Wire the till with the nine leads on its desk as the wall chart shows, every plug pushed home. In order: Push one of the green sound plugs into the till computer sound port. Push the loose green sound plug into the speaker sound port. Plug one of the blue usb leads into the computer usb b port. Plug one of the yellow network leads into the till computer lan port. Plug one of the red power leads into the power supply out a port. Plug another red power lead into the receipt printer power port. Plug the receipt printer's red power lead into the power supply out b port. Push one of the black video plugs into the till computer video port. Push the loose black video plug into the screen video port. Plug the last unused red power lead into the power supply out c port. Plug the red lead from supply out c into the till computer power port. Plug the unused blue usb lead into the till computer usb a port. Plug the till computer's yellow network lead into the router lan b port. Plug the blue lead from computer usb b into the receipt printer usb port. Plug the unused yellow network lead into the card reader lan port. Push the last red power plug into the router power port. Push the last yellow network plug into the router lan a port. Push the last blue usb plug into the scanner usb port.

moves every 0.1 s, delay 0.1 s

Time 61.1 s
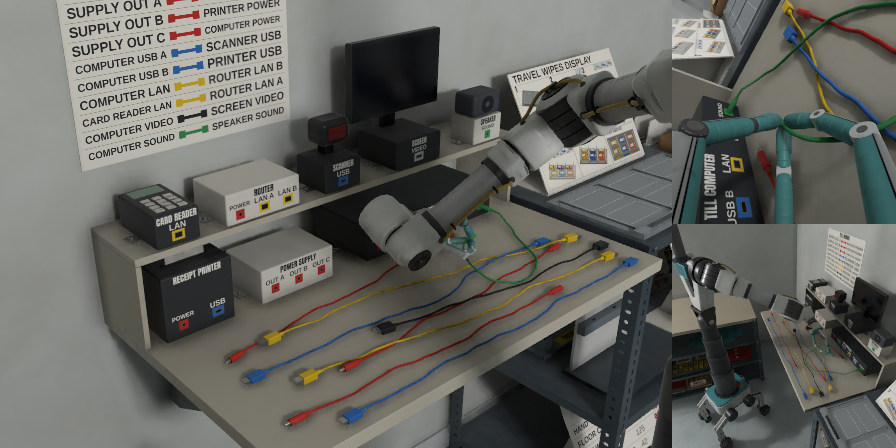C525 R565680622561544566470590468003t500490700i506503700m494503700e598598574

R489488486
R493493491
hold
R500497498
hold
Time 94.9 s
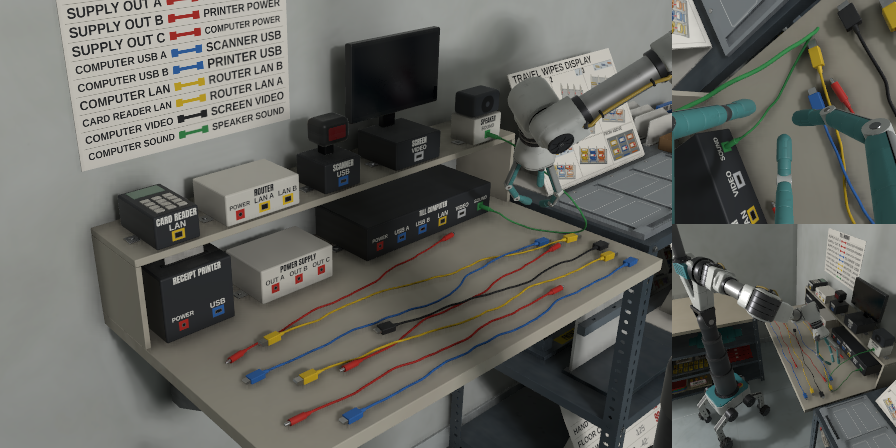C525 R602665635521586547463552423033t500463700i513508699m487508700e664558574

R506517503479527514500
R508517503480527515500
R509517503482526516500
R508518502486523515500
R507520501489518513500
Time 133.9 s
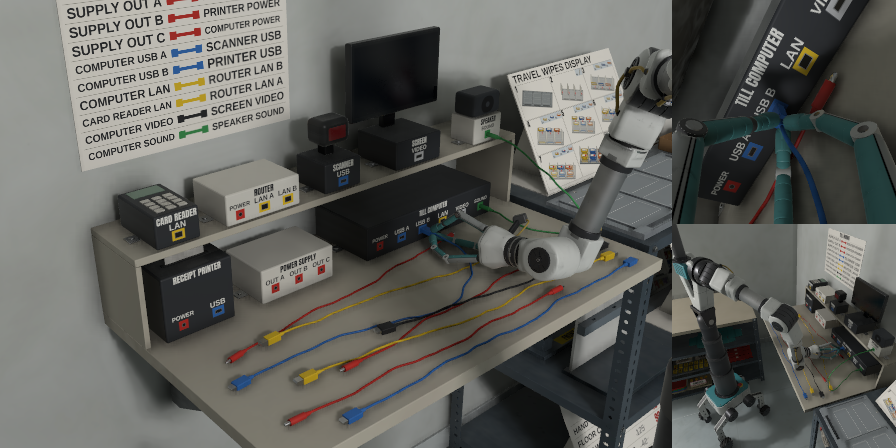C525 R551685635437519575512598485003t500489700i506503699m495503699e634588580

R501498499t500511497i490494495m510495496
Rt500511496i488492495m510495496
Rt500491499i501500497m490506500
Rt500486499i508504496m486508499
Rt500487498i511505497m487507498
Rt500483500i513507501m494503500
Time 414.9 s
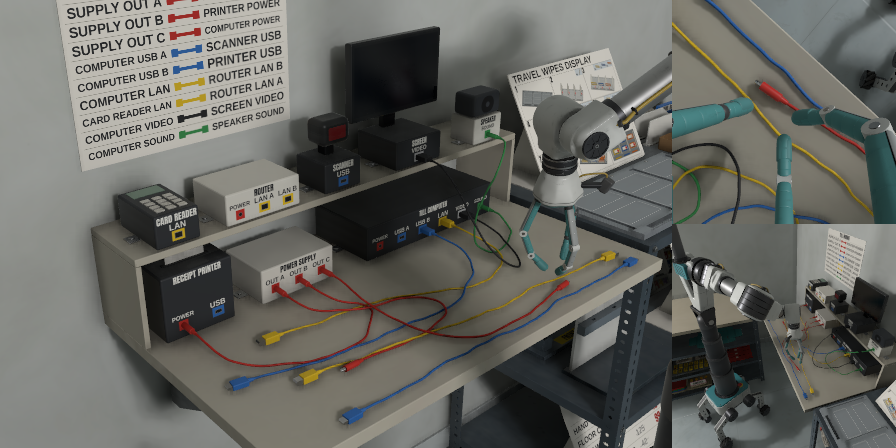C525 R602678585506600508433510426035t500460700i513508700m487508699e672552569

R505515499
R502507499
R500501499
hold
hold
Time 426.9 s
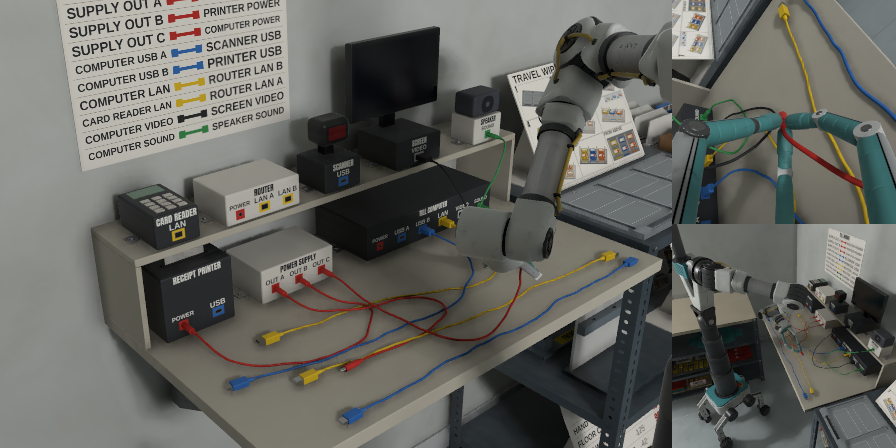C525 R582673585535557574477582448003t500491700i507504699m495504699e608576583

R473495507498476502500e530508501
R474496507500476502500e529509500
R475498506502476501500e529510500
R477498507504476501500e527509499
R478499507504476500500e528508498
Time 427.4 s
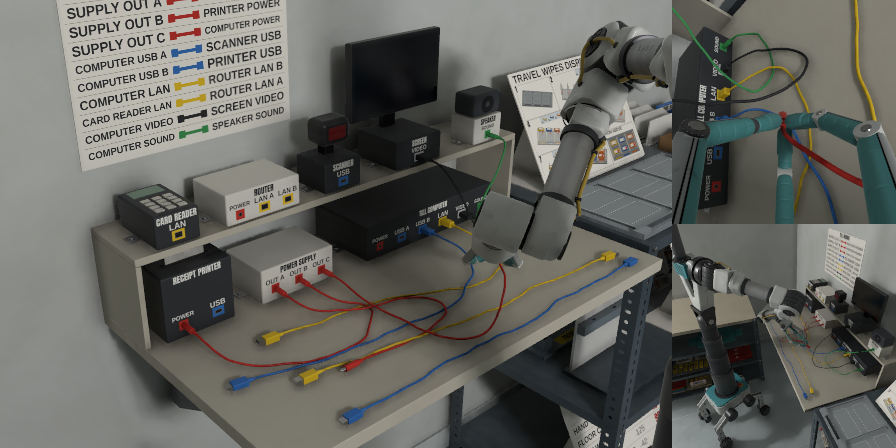C525 R567672589506559581495581441003t500491700i507504699m495504699e619580583

R477500508505476501500e528506498
R477500508506476501500e526504498
R476502509507477502500e521501499
R476504510509478503500e516504498
R475507512511480505500e508506498
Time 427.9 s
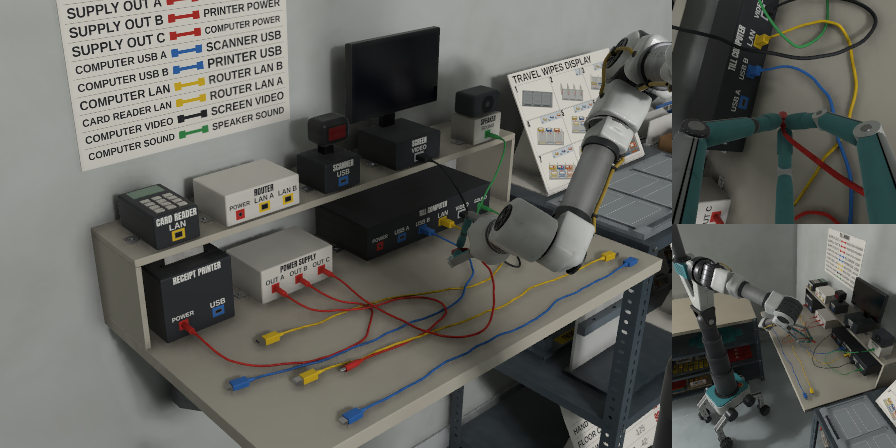C525 R555672593476552582514586450003t500491700i507504699m495504699e628583582

R475510513514482507500e499512497
R476512513516484508500e492516496
R476514513516485509500e490520495
R477515514514487508500e490521494
R478517516511490506500e489522493
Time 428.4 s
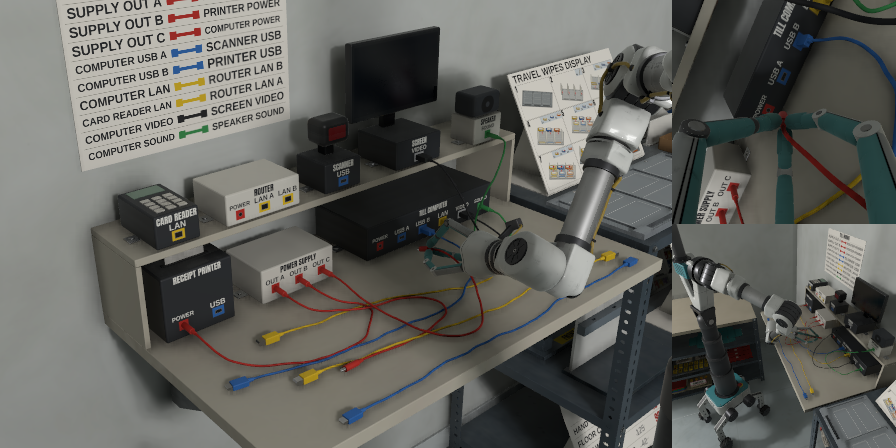C525 R542676600451530582515596474003t500491700i507504699m495504699e625591580

R479518517508493504500e487518494
R482518517504496503500e486514495
R486514514
R492508508
R497502503500500500500
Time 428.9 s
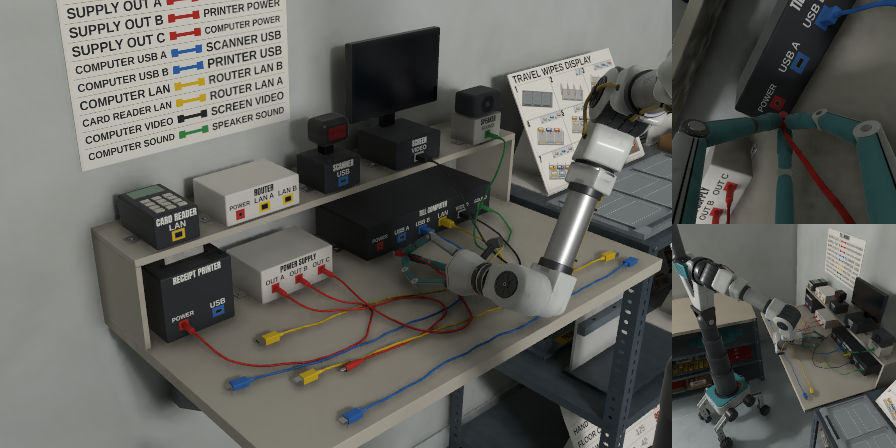C525 R534683607443519580511598484003t500491700i507504699m495504699e620596578

hold
hold
R497493504499501499500
R493488509497502499500
R491488511497502499500
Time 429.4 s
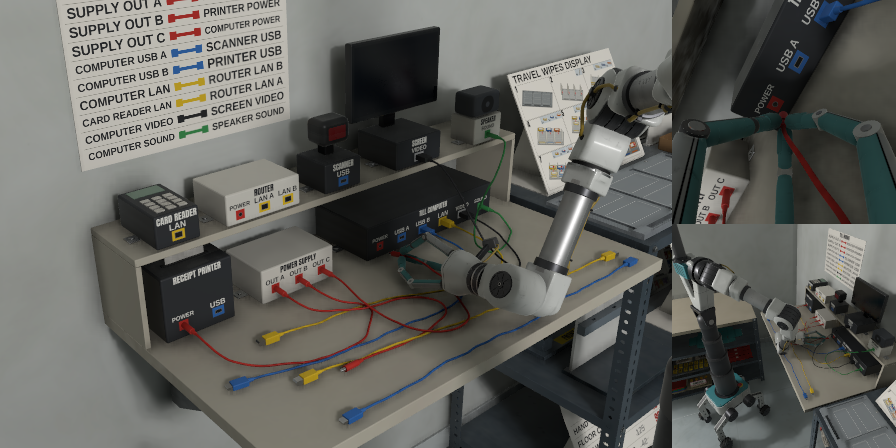C525 R532683609444520580512598484003t500491700i507504699m495504699e619597578

R492492509
R495496505
R498498502
hold
hold
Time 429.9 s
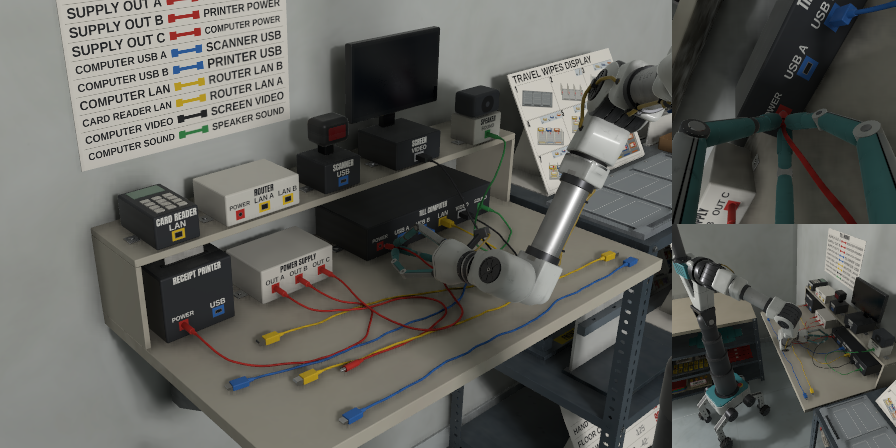C525 R530681612445522580512597481003t500491700i507504699m495504699e619594579

hold
R500501499502500502500
R499504500504500504500
R498505500506499505500
R498504500505499504500
R498502500
R498500500
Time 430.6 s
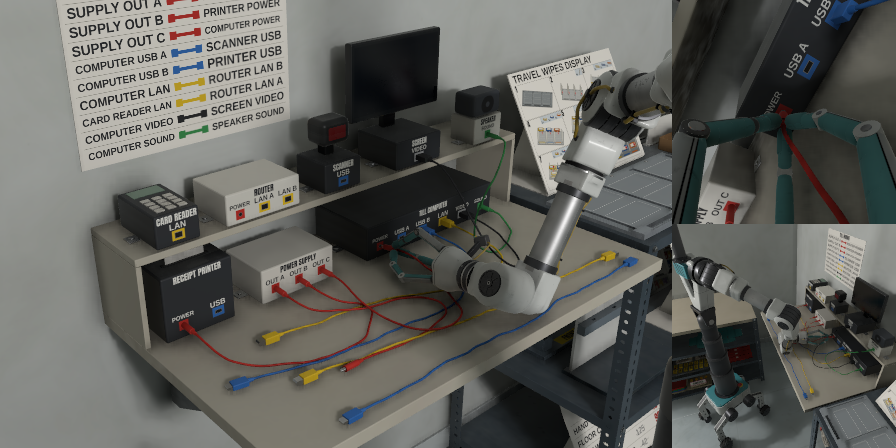C525 R529682613443515581507599487003t500491700i507504699m495504699e616598577

R498499501
hold
R499499501500498499500
R500500501499495498500
R501501502498493497500
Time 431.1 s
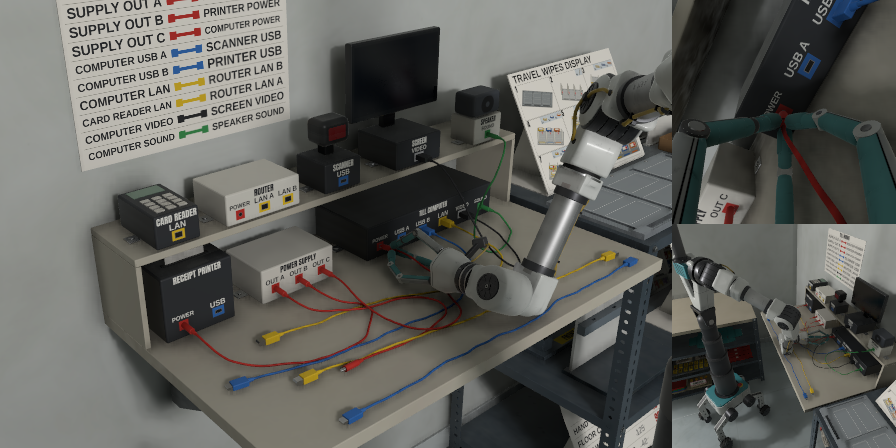C525 R528683613442515580508599487003t500491700i507504699m495504699e617598577

R502501502497493497500t500501499i498499501m500499501
R501500501498495497500i496498501m500498501
Rt500502499i495498501m500497502
Rm502495501
Rt500503500i495497499m504495499
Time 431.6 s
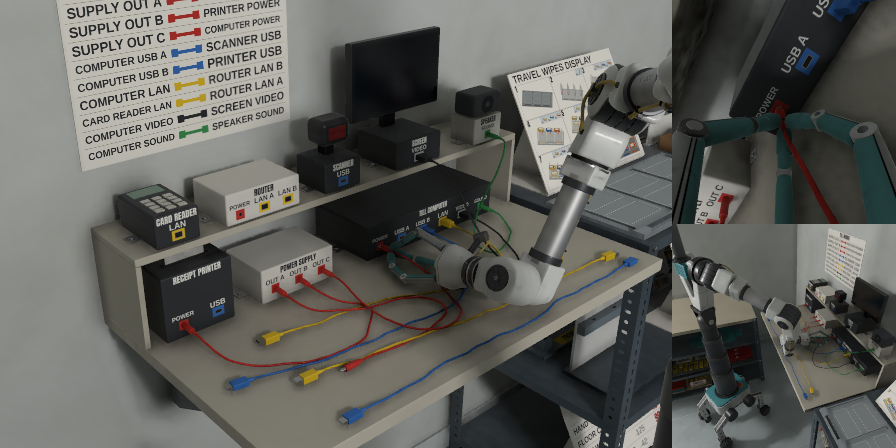C525 R528684613437519575512598485004t500491699i506504701m493504701e619595579

Rt500504500i495496497m506495497
Rt500506500i496496497m505498497
Ri498496497m505500497
Rt500508499m505500497
Rt500509498i497494497m506499497
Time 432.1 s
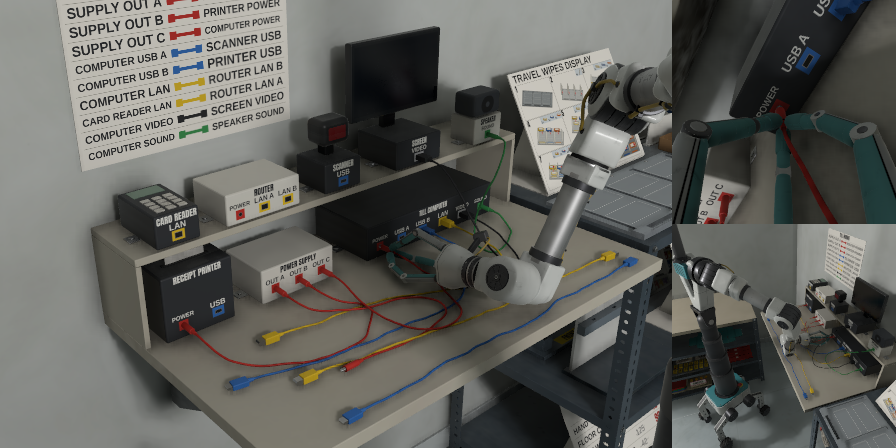C525 R528684613437519575513598485004t500492701i506504700m493504701e619595579

R500499500t500509497i494493496m508496496
Rt500506497i491493496m509492496
hold
hold
Rt500497501i495502499m505493497
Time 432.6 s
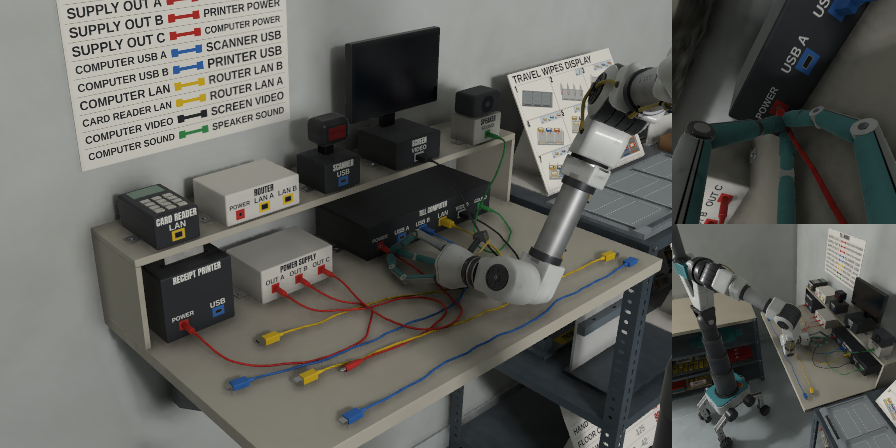C525 R528684614437519575513598485002t500496699i508500699m493507700e619595579

Rt500496501m506490496
Rt500498500m507487495
Ri492503498m507487495
Rt500503499i489504497m508489495
Rt500505499i487503496m511493495
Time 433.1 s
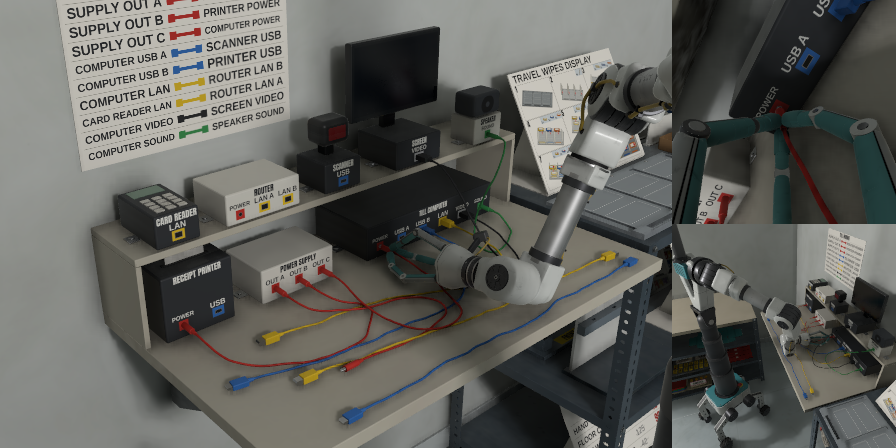C525 R528684614437519575513598485004t500491700i506501699m491499699e619595579

Rt500506499i486501495m515501495
Rt500502500i499498500m509505499
Ri505496501m506505499
Rt500495500i508497503m503505501
Rt500495500i507498503m503505501
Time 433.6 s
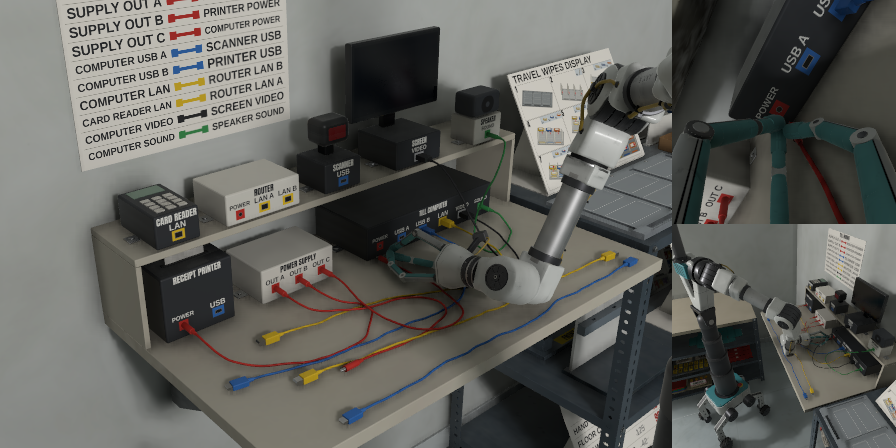C525 R528684614437519575513598485000t500494700i499506697m492498699e619595579

Ri504499502
Rm501501500
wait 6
R506492492499500499500
R511486487497500498500
R512485487493500494500
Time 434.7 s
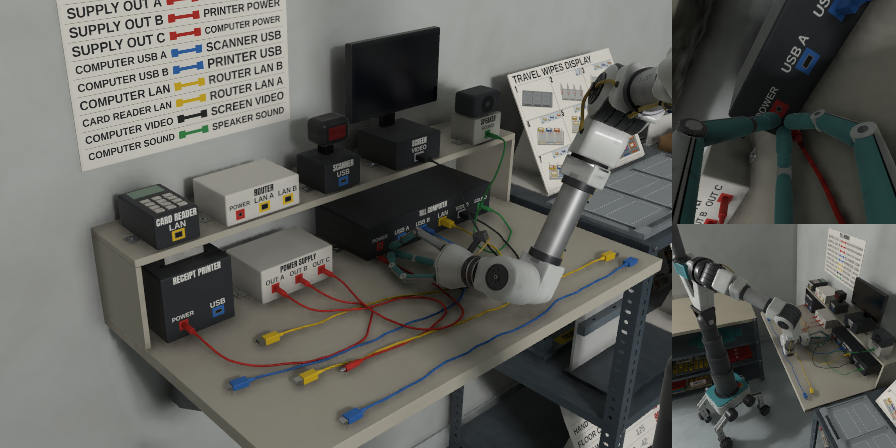C525 R529683613437520575513598484004t500489700i506504700m494503700e622593579

R507488491489500490500
R503492495486500488500
R501493497485500487500
R501493497484500487500
R501492497484500487500
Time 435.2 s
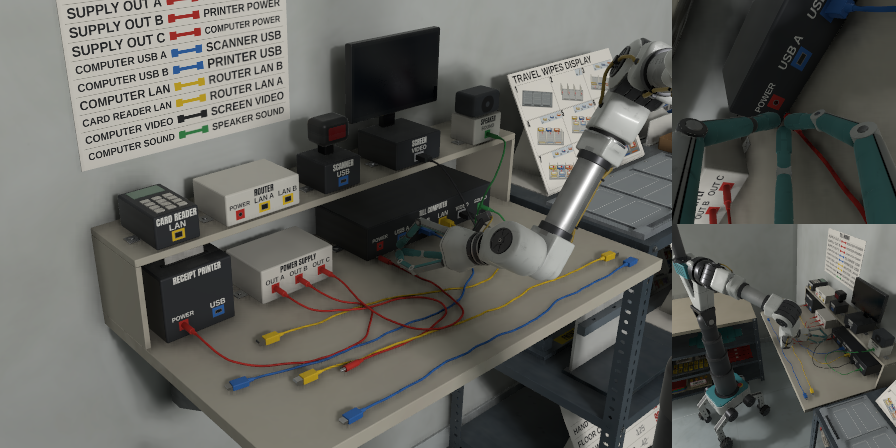C525 R532681610442540571526591469004t500489700i506504700m494503700e629584582

R501493497484500487500
R501494497485499487500
R501494498486499488500
R501494498487500489500
R501495498489500491500
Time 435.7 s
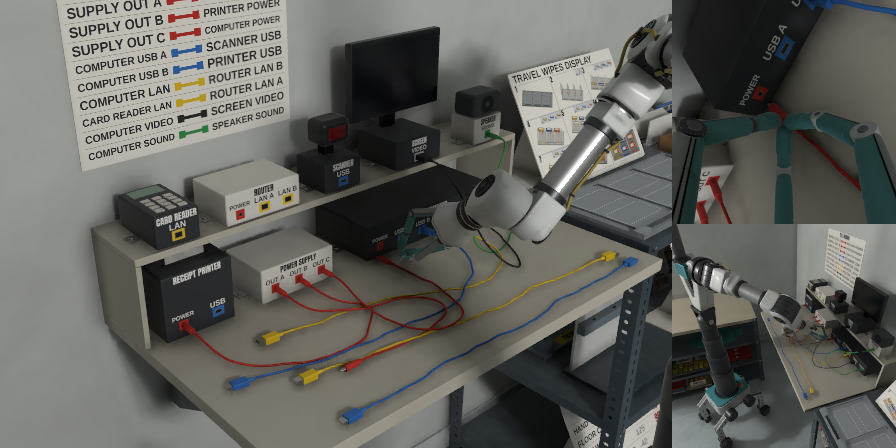C525 R533680608452566558543575450004t500489700i506504700m494503700e636575582

R500496497492500493500
hold
hold
hold
hold
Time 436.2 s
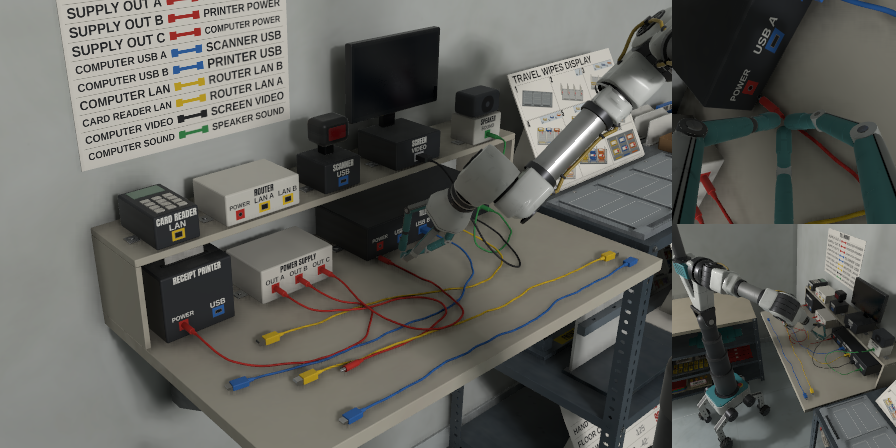C525 R533680607459576550549565442004t500489700i506504700m494503700e637573583

R494504502e492501501
R488510506e484503502
R487512507
R491511504
R496508502
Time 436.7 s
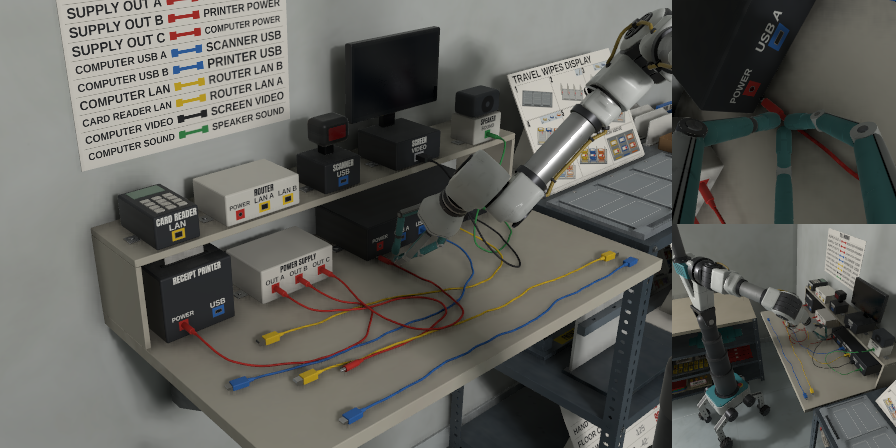C525 R529684610459576550549565442004t500489700i506504700m494503700e632574583

R498507501
R498507500
R499507500
hold
hold
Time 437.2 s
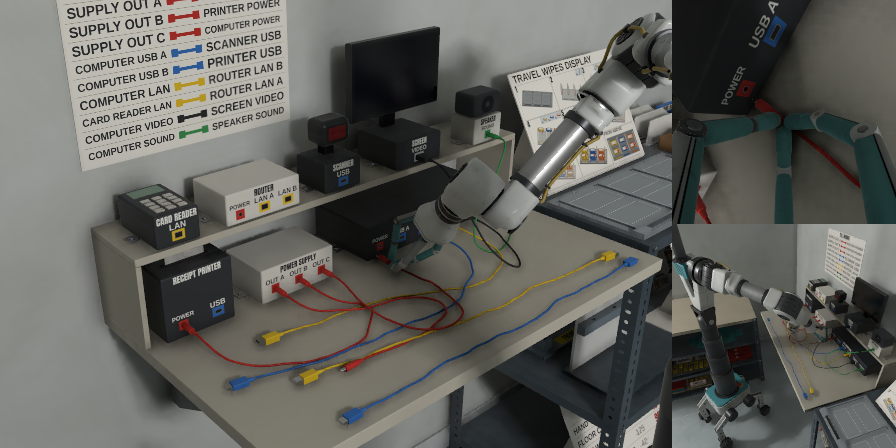C525 R528688611459576550549565442003t500489700i506503700m494503699e629576583

R500500499499500500500
R500500499i499501499
hold
Ri498503500
R504499495m500502501
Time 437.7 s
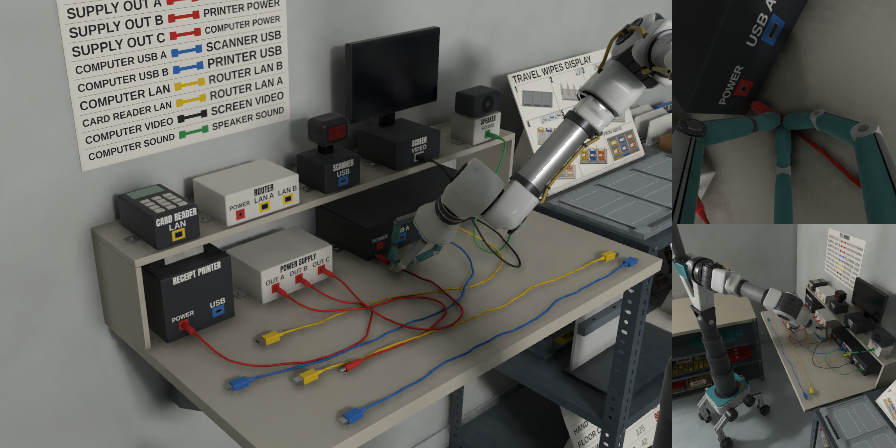C525 R528688611459577549549564441003t500489700i506502699m495502699e629576583

R509499488i498504501m500503501
R514499481i498505501
R517499477i499505501m500504501
R517497477
R515493480i500504501m501504500
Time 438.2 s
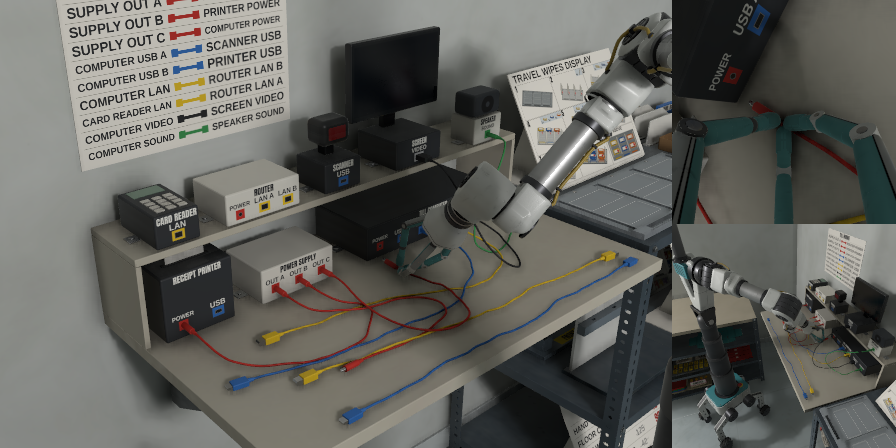C525 R533688605459577549549564441003t500489700i505504700m494504700e632575583

R511486485i501503500
R506478491i501500499m501499499
R503478496i500497499m501497499
R501485497
Ri499497500m500498500
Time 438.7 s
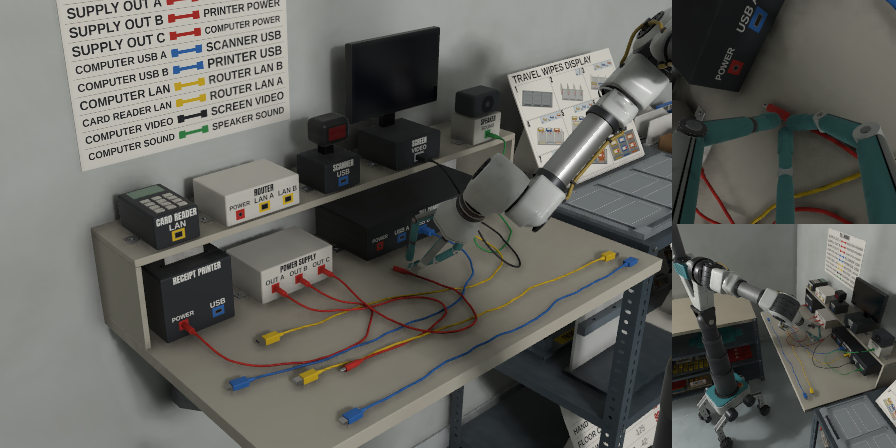C525 R536681600459577549549564441005t500489700i506505700m494505700e637573583

hold
hold
hold
Rt500484500i508505500m493505500
hold
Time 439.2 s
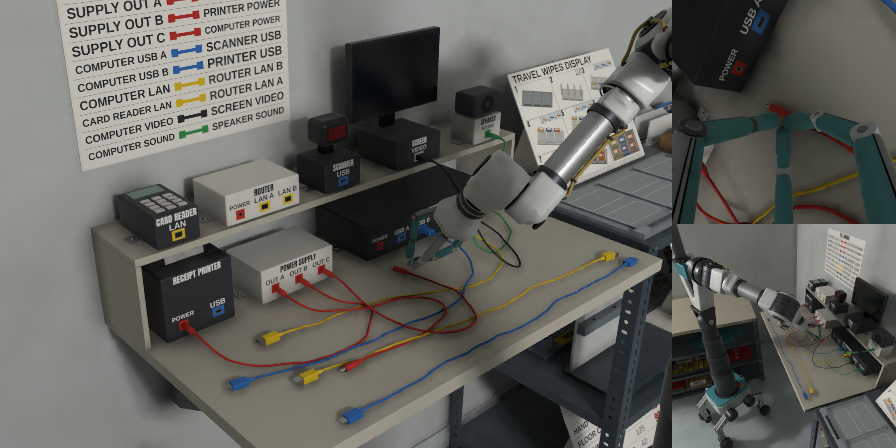C525 R536681600459577549549564441004t500489700i506503700m494503700e638573582

Rt500483500i506504500m494504500
Rt500484500m498501500
hold
hold
hold
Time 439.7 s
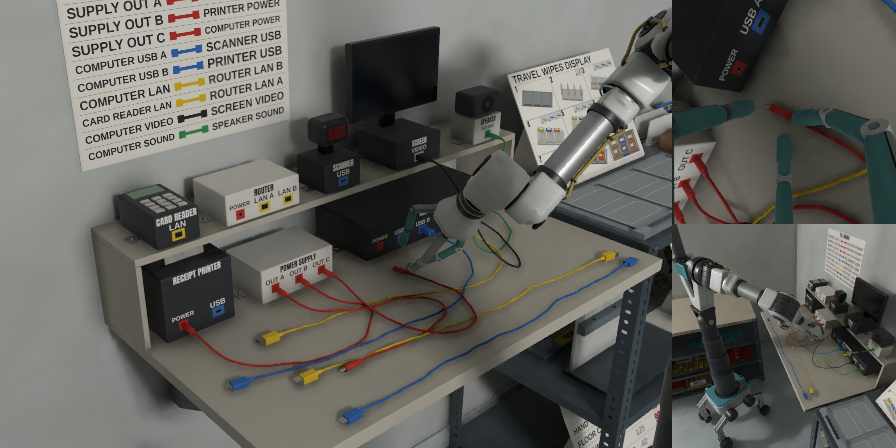C525 R536681600459577549549564441034t500461700i513508700m487508700e638573582

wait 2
R499498501497498496500
R498498503493497492500
R496497506488494486500
R495497506483492482500
R494496506480491480500
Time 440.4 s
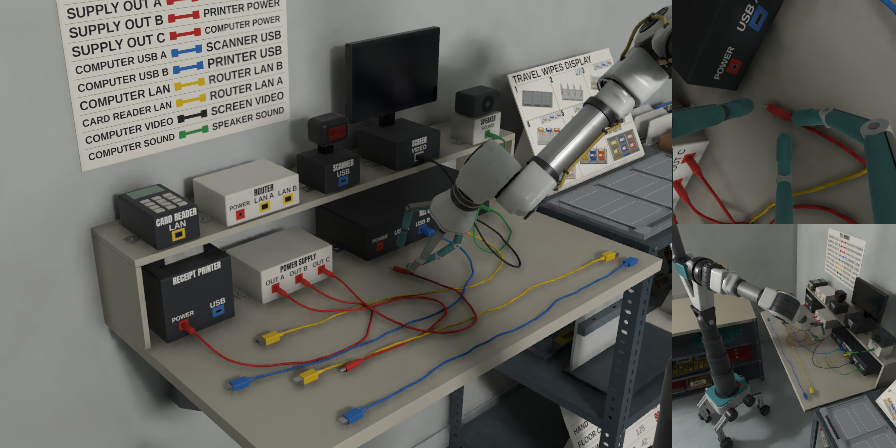C525 R536681601466585540559552438034t500460700i513508700m487508700e637570583

R493496506479491479500
R494497504481491480500e463491504
R494498503484492483500e460493503
R494501502488494487500e461495502
R495505502492496491500
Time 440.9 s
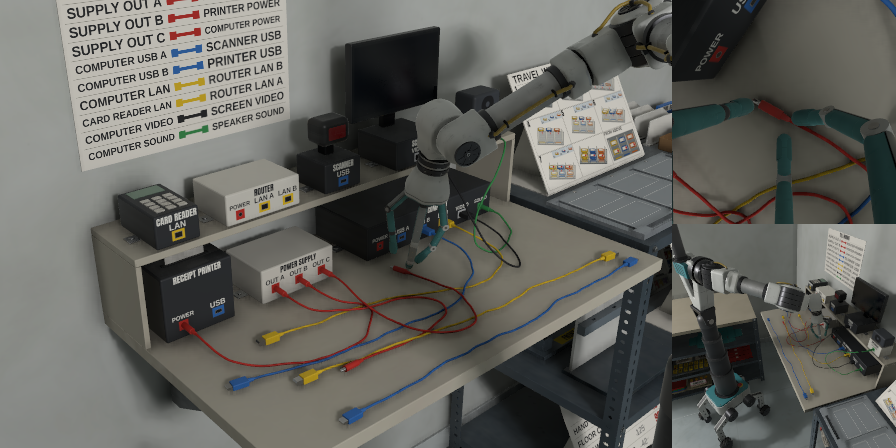C525 R534681603487598512576518437034t500460700i513508700m487508700e626567584

R497504501495498495500
R499501500
hold
hold
hold
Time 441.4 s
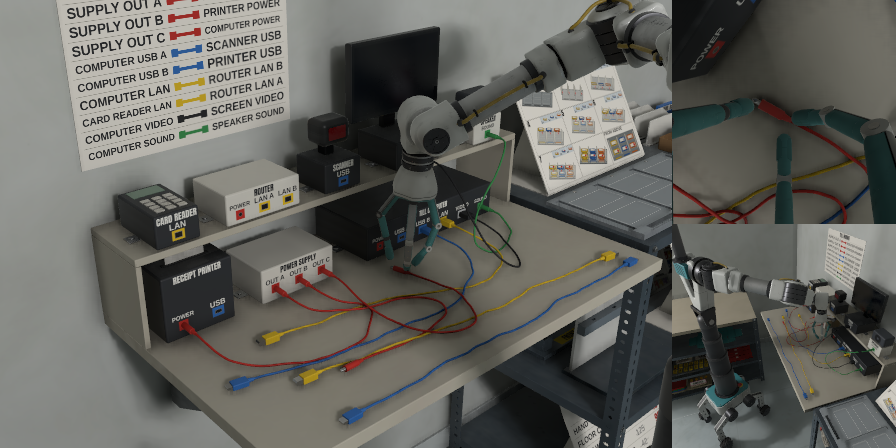C525 R533683603494600504579507439034t500460700i513508700m487508700e618567585

R501504499
R502508498500500499500
R502510498
R501508498
R501506498
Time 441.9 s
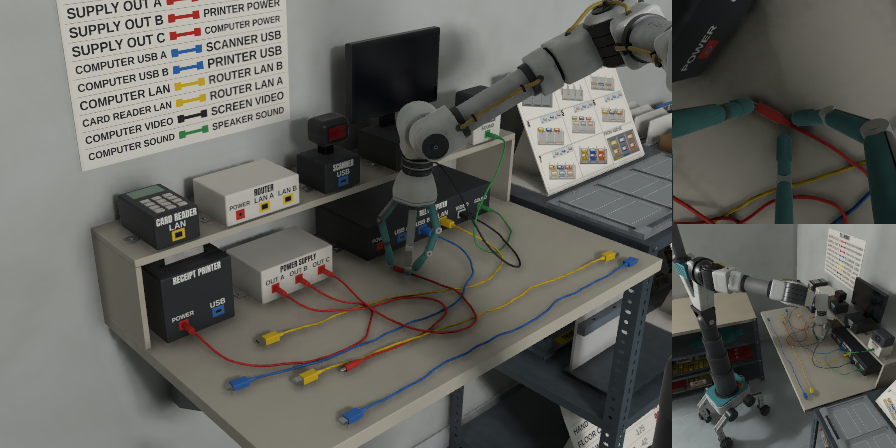C525 R534687603495600503579506439034t500460700i513508700m487508700e616568585

R501504499
R501503499t500499500
R501501499t500500499
hold
Ri501500500
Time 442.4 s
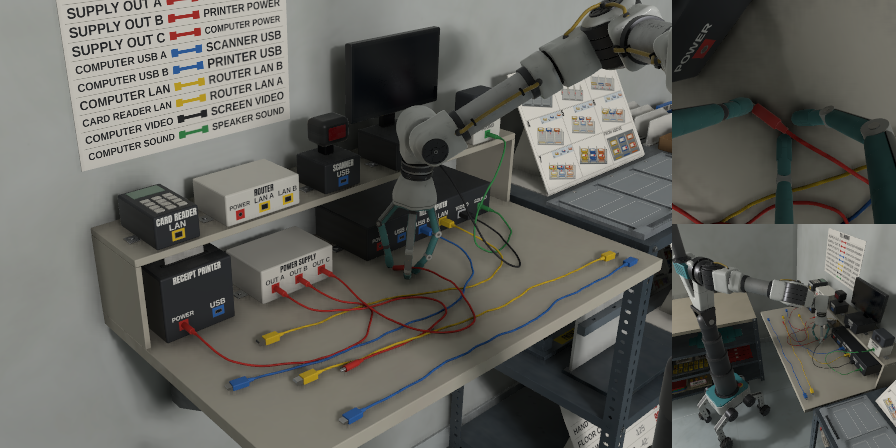C525 R534688603495600504579506439035t500459699i513508700m487508700e616568584

Rt500501500m499500500
hold
Rt500502501i502500500
Ri492494500m509495500
Rt500502501i487491499m514492499
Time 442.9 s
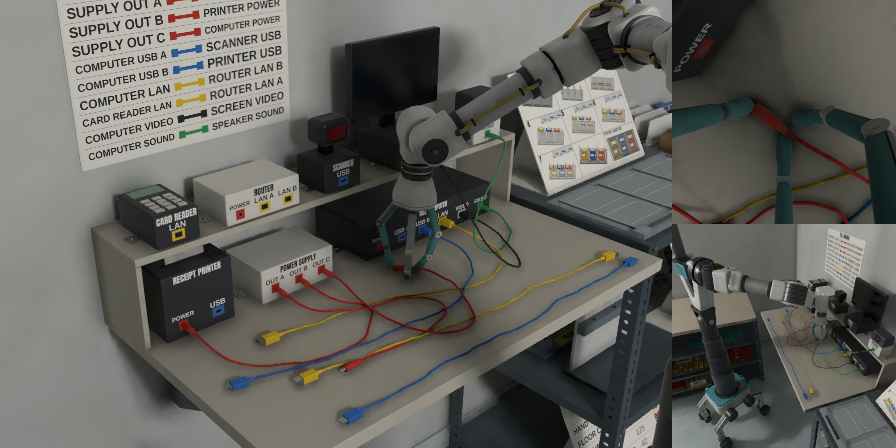C525 R534688603495600504579506439033t500460700i513507700m488507700e616568584

Rt500501501i486492500m514492500
Ri496499500m504497500
Rt500500499i501503499m499502499
Ri502504499m497503499
Rt500500498
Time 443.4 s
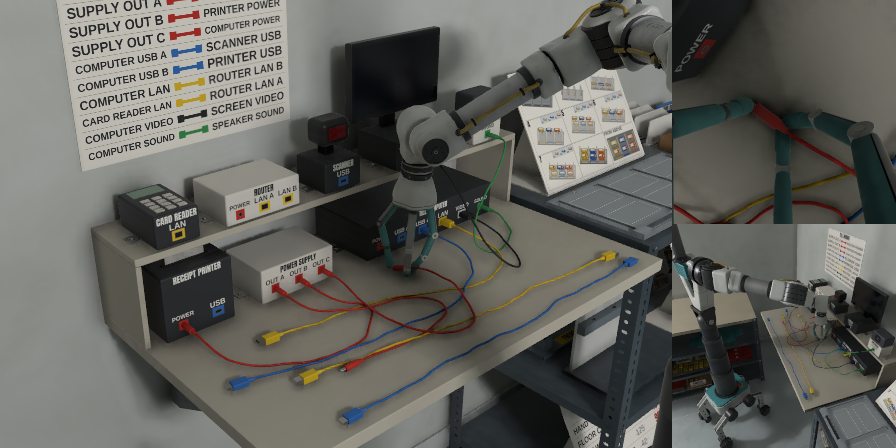C525 R534688603495600504579506439022t500460700i506502700m495502700e616568584

Ri501502500m498502500
Ri502502500m497503500
Rt500500501i503503500m496504500
Rt500500502m496504500
Rt500500503i503502501m497502501
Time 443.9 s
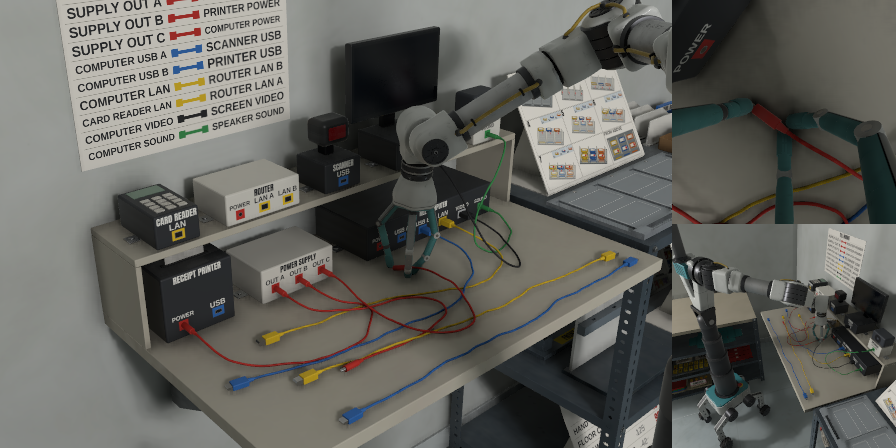C525 R534688603495600504579506439029t500459699i509506699m491506699e616568584

Ri501500501m500500501
Rt500501501i499499500m502498500
R501500499500500500500t500502499i498498500m503497500
R502500498503500503500t500501498
R503499497506500507500t500498498i499499500m501499500
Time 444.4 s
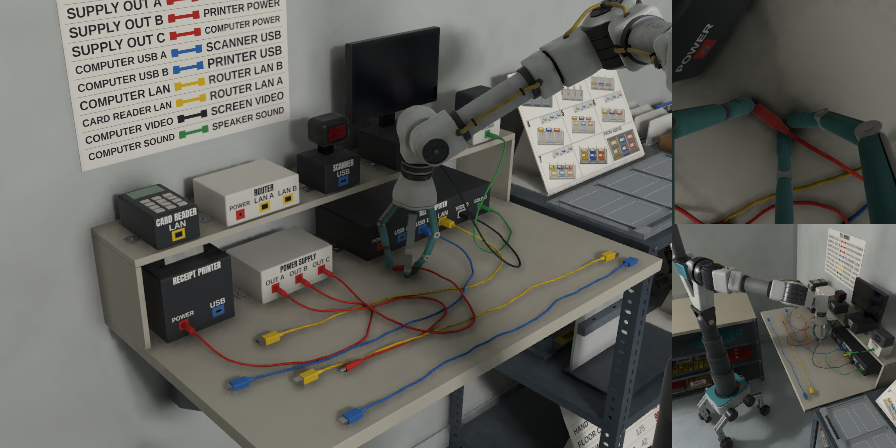C525 R533688603495600504579507439027t500460700i509505700m492505700e616568584

R505498496509500511500t500497498i499499500
R505498496511500515500t500498499m501500500
R505498495513500518500t500501500m501500499
R505497494514500519500t500502501
R505497494514500519500
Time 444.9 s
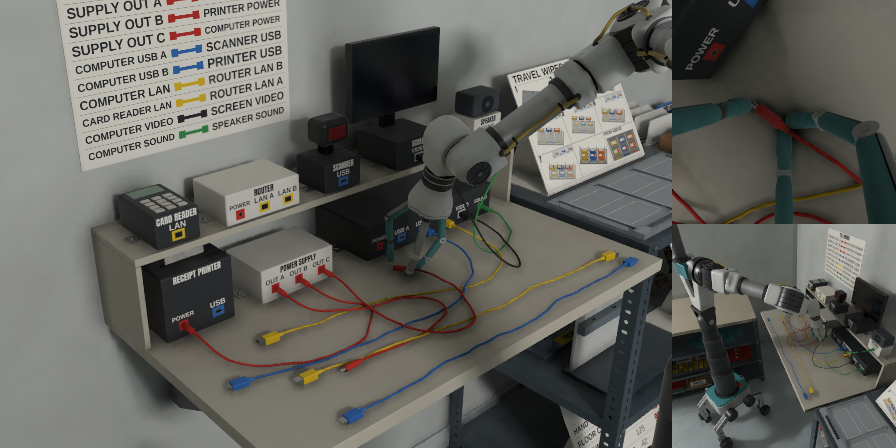C525 R534687603474594522574534443026t500459699i508504700m493504699e631570584

R504497494513500519500
R504498494513499519500m500500501
R504499494514499519500
R504499494514499519500
R504500495514499519500
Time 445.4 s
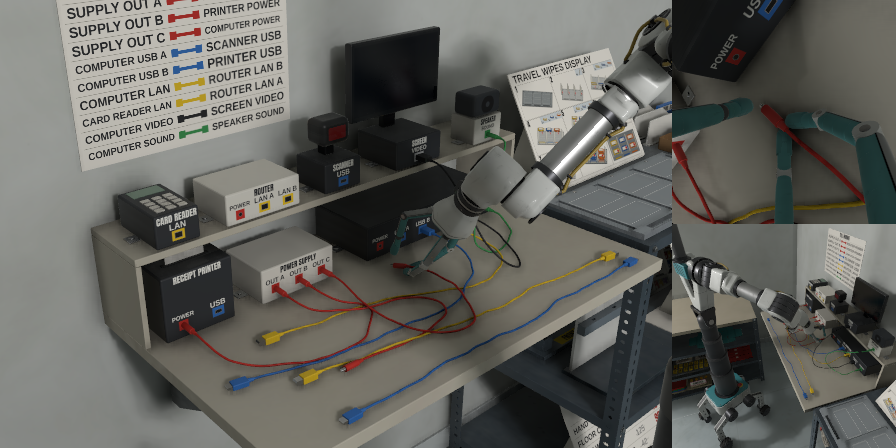C525 R534686603452579539562562452026t500460699i508504700m492505700e639572582

R504500496514499519500
R503500495514499519500
R502500496514499519500
R501500495513499518500
R501499496509499513500
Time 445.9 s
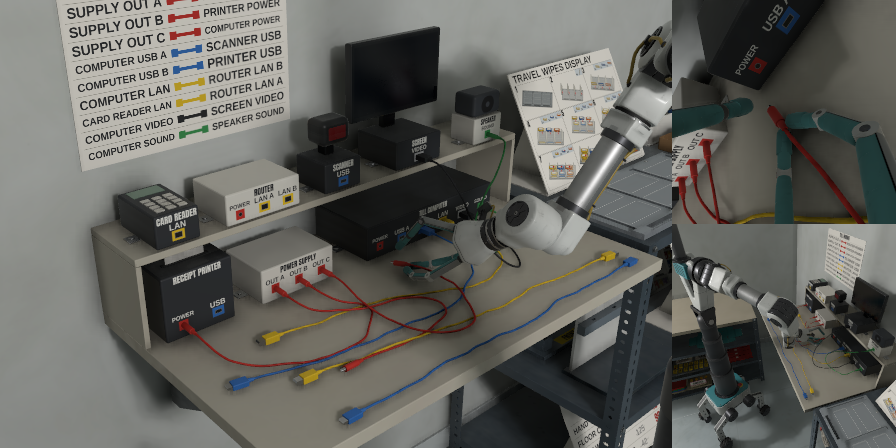C525 R535685603434553553542585468026t500460699i508504700m492505700e640578581

hold
hold
hold
hold
Rt500508501
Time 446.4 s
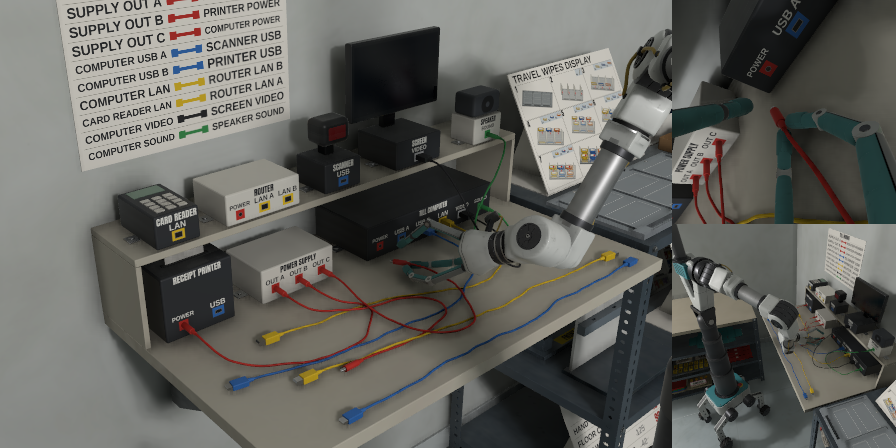C525 R534685603429544555535590474026t500460699i508504700m492505700e637582581

Rt500505502
Rt500505502
Rt500507501
Rt500509500
Rt500509500
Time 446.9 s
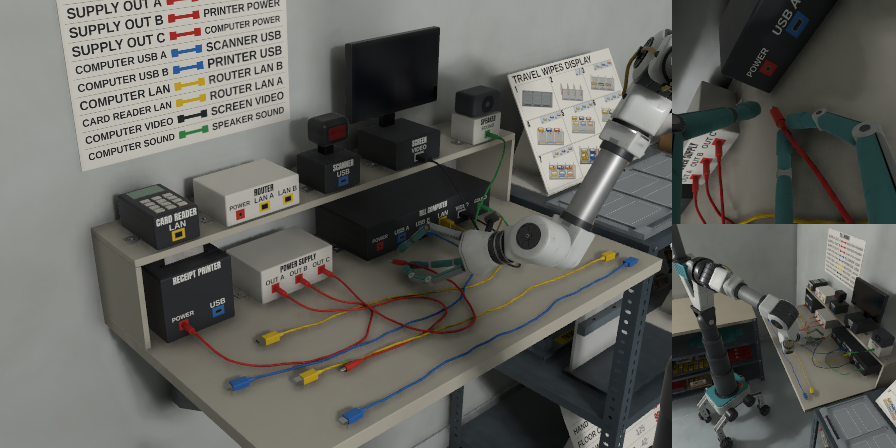C525 R534685603429544555535590474019t500470701i508504700m492505700e637582581

Rt500509499
Rt500509499
Rt500509499
Rt500509499
hold
